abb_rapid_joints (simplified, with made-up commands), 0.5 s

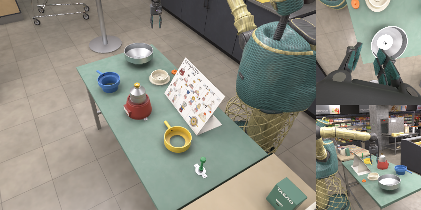R joints 166 51 6 98 -53 -76 108, 653 -564 317, 1 0 -100, 99 -12 0, 44. Torso joints 542. Base. Camera 940 1121 1192, -13 -69 -71, -98 17 0
MoveAbsJ [166.4,51.1,6.5,98.4,-53.2,-76.0,107.8], v10, fine, tool0;
g_MoveTo 43.8;
Set_torso [541.8];
Set_base [0.0,0.0,0.0];

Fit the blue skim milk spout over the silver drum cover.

MoveAbsJ [154.3,47.6,15.2,92.9,-51.7,-73.9,98.2], v200, fine, tool0;
g_MoveTo 25.8;
Set_base [0.1,0.0,0.0];
